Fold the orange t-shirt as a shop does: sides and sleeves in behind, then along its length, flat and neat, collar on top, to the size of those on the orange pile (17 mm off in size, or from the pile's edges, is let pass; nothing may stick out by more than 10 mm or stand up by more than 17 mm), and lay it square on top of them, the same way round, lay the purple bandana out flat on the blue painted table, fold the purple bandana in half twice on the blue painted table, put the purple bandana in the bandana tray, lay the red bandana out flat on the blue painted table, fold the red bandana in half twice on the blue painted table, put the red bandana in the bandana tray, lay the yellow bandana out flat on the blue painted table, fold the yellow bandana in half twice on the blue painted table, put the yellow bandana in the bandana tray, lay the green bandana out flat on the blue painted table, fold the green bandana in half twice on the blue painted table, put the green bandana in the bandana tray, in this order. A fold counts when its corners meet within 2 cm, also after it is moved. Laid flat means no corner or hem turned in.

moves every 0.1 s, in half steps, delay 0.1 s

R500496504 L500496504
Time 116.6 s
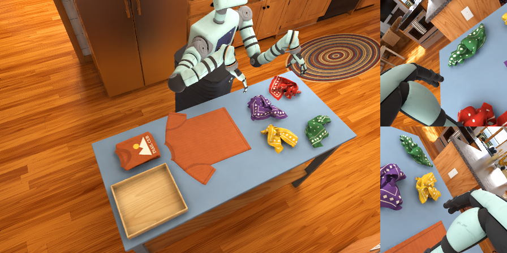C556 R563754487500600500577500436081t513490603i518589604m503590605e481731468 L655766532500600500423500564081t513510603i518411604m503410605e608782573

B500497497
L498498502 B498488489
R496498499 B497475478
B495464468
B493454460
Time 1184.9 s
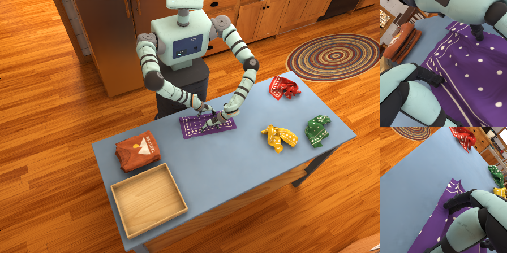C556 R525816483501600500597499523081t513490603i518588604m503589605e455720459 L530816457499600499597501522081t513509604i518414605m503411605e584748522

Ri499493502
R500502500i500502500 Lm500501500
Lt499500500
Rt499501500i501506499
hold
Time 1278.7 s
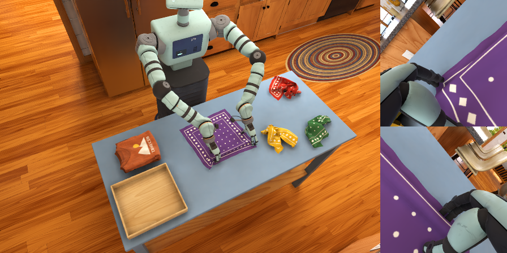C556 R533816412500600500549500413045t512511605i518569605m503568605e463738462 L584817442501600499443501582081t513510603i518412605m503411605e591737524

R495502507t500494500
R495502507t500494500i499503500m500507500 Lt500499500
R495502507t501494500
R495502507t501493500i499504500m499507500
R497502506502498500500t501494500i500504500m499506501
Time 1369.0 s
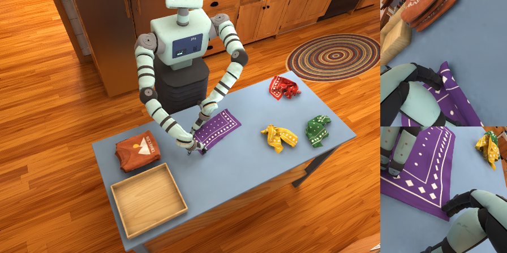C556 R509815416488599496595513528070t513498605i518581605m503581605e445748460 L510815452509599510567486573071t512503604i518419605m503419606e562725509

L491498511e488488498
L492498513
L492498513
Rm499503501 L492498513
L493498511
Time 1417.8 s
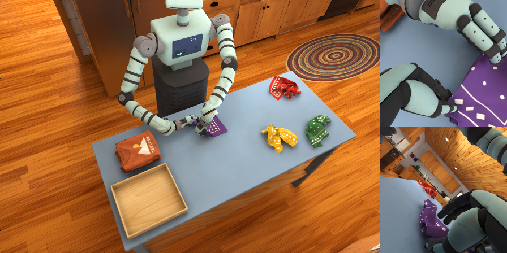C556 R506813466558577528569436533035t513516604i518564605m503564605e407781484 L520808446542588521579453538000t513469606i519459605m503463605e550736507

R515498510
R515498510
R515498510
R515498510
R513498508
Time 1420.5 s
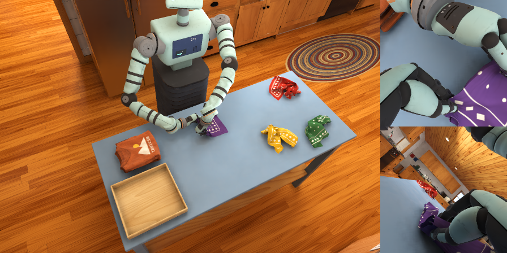C556 R513813470558577528569436533003t512530606i518547607m503544606e412782484 L520808446542588521579453538000t513469606i519459605m503463605e550735507

Rt502515495i499489496m501494497
Rt502522492i498485494m501492496
Rt503524490i497483492m501492495
hold
hold
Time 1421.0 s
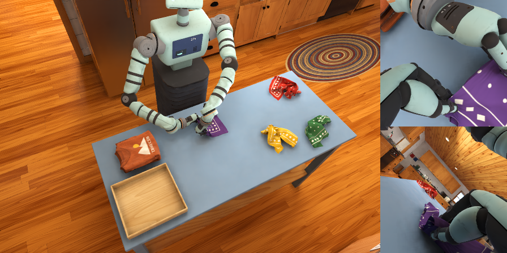C556 R513813470558577528569436533000t511531606i516544606m504543606e412782484 L520808446542588521579453538000t513469606i519459605m503463605e550735507

Ri497484493
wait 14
Lt501478492i498511495m501503498
Lt500493496i499496500m500492500
Lt499510499i500484501m500480502
Lt499517499i497478500m501475501
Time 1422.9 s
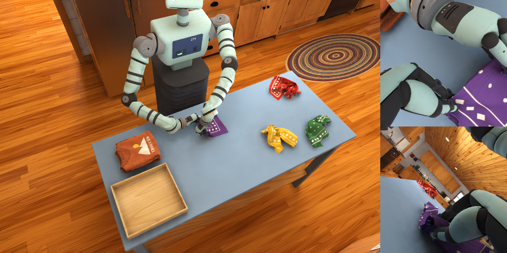C556 R513813470558577528569436533000t513531606i520543606m505543606e412782484 L520808446542588521579453538000t514469606i521459605m502462605e550735507

Lt499520500i497480499m501481500
Lt500512500i498488499m501488499
Lt500504500i499496500m500495500
Lm500498500
hold
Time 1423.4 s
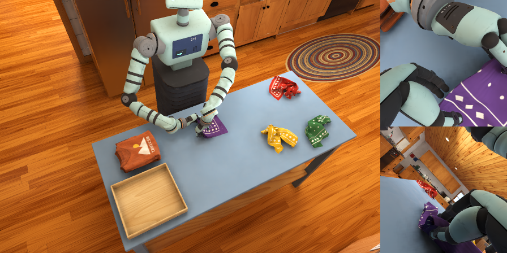C556 R513813470558577528569436533000t513531606i520543606m505543606e412782484 L520808446542588521579453538037t513485604i517436605m503437605e550735507

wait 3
L500498504
hold
L500498504
L502498504
L502498504
L500500504
L500500504
L502500504500500498500
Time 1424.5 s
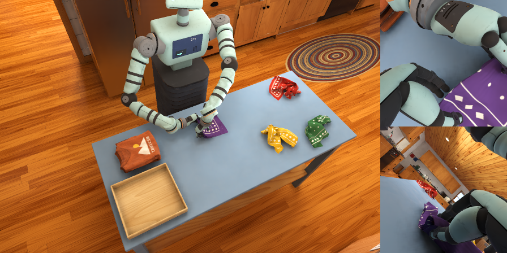C556 R513813470558577528569436533000t513531606i520543606m505543606e412782484 L520808446542588521579453538036t513485605i517436606m503436605e550736507

L502502504501500496500
L500504504503500494500
L500506504503500492500
L503508506503500490500
L503508506503500490500
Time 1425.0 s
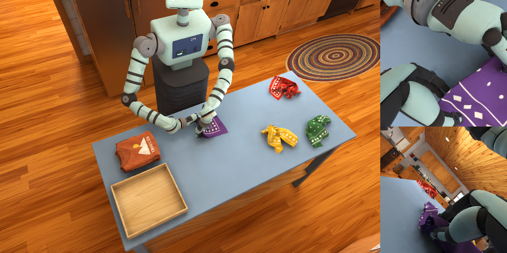C556 R513813470558577528569436533000t513531606i520543606m505543606e412782484 L521810446546586523577449537036t513485605i517436606m503436605e546738507

L503506506503500492500
L505504507503500494500
L505502507501500496500
L505500507500500496500
L505498507500500498500
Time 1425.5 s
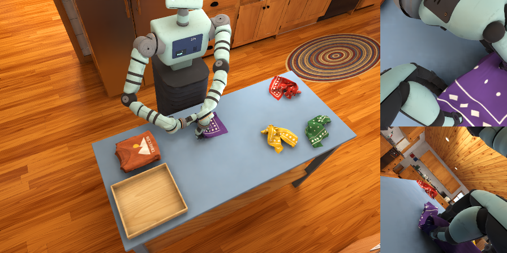C556 R513813470558577528569436533000t513531606i520543606m505543606e412782484 L521813447552582525573442536036t513485605i517436606m503436605e539741508

L507498507
L509498509
L509496511
L511496509
L511496509
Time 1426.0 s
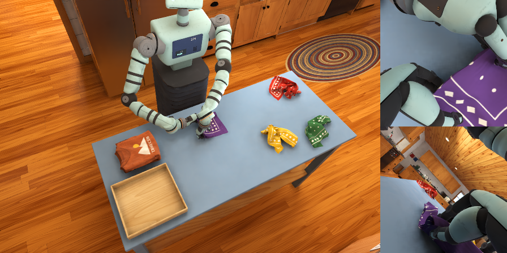C556 R513813470558577528569436533000t513531606i520543606m505543606e412782484 L523813448553581525573441536036t513485605i517436606m503436605e543740507

L509496509
L507496507
L507496505
hold
hold
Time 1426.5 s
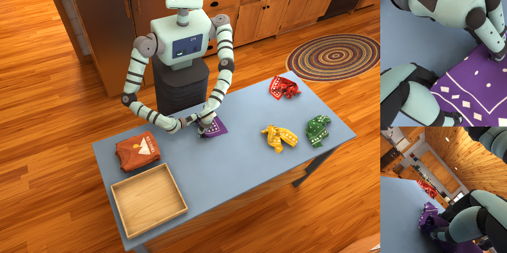C556 R513813470558577528569436533000t513531606i520543606m505543606e412782484 L525813449553581525573441536036t513485605i517436606m503436605e547739507

hold
L503498506
L507498507
L509496509
L511496509
L511496509
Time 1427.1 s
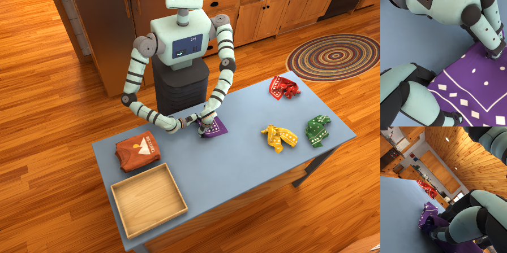C556 R513813470558577528569436533000t513531606i520543606m505543606e412782484 L526813450553581525573441536036t513485605i517436606m503436605e549738507

L507496507
hold
hold
Lt500494500i500506500m500505500
hold
Lt500494500i500506500m500505500
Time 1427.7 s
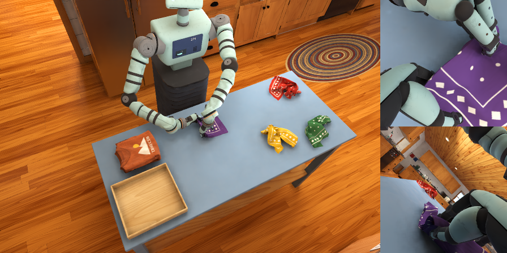C556 R513813470558577528569436533000t513531606i520543606m505543606e412782484 L528813450553581525573441536035t513484605i517437606m503437605e551738507

Lt500495500i500506500m500505500
Lt500495500i500506500m500505500
Lt500495500i500506500m500505500
Lt500495500i500507500m500505500
Lt500495500i500507500m500505500
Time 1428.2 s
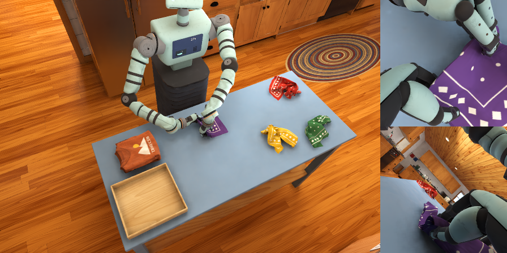C556 R513813470558577528569436533000t513531606i520543606m505543606e412782484 L528813450553581525573441536017t513476605i517447606m503445605e551738507

Lt500495500i500507500m500505500
Lt500495500i500507500m500505500
Lt500495500i500507499m500505500
Lt500495500i500507498m500505500
Lt500494500i500506498m500506500
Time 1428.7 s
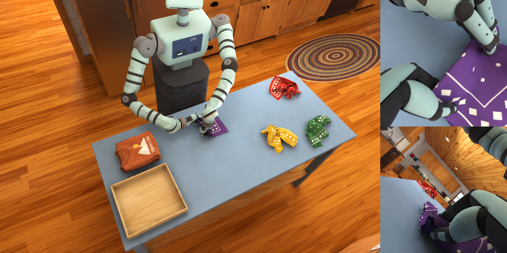C556 R513813470558577528569436533000t513531606i520543606m505543606e412782484 L528813450553581525573441536003t513469605i518456606m503452605e551738507

Lt500492499m500506499
Lt500496498i500501499m500507499
Lt500493498i500502499m500504499
Lt501486496i499507498m501504498
Lt501478493i498512496m501505497
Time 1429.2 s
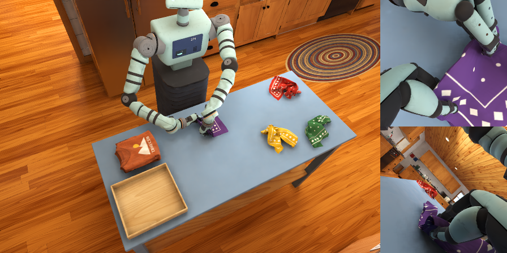C556 R513813470558577528569436533000t513531606i520543606m505543606e412782484 L528813450553581525573441536001t513470606i518456606m503458606e551738507

Lt502474490i498516494m501507496
hold
Lt502474489
hold
hold
Li500516493
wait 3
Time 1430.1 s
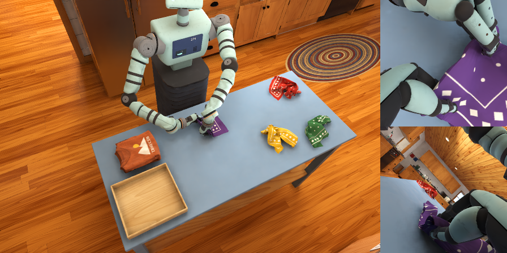C556 R513813470558577528569436533000t513531606i520543606m505543606e412782484 L528813450553581525573441536000t513469606i517456606m503457606e551738507

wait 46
R502492502 L502494504
R504488503498500502500t502525489i496483492m499491495 L503488506t502473489m501508495
R505480505497500504500 L505482505498500502500
R507472505497500506500 L505478505
R509468505497498508500 L507474505499500504500
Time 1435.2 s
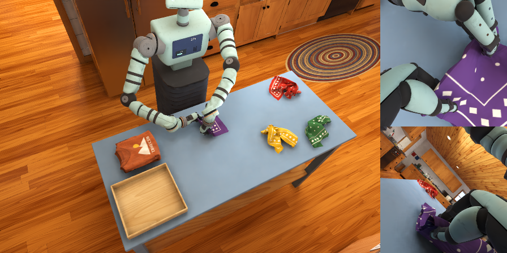C556 R514810470556579526571438534000t513531605i518543606m505543606e411781483 L528811450552582525573442536000t513468606i518456606m504456606e553736507

R509466505495498509500 L507470505
R511464507495500509500 L509468505499500504500
R513464506495500509500 L509470507499500506500
R515464508495500509500 L511472509497500506500
R517466510495500509500e510466470 L515470508497500506500
